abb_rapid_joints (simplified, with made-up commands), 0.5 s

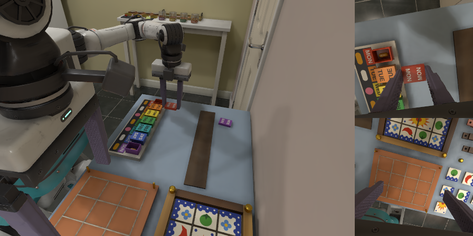R joints 123 52 -83 119 -55 108 -107, 318 -208 224, 0 0 -100, 0 -100 0, 128. L joints 87 67 -76 123 -85 100 -41, 373 283 61, 1 0 -100, 99 -13 1, 46. Torso joints 243. Base. Camera 474 -357 504, -9 78 -62, 99 14 3
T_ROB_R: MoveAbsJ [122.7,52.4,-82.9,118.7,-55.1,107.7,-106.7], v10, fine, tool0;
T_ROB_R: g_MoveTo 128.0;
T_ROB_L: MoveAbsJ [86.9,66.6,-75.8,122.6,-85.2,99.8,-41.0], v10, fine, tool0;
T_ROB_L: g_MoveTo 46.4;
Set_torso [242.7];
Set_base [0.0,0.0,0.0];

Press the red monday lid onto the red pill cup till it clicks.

T_ROB_R: MoveAbsJ [122.7,52.3,-82.9,118.8,-55.2,107.7,-106.7], v10, fine, tool0;
T_ROB_L: MoveAbsJ [84.7,83.1,-74.2,132.1,-83.6,98.0,-46.8], v200, fine, tool0;
T_ROB_L: g_MoveTo 35.5;
Set_base [-0.2,0.0,0.0];
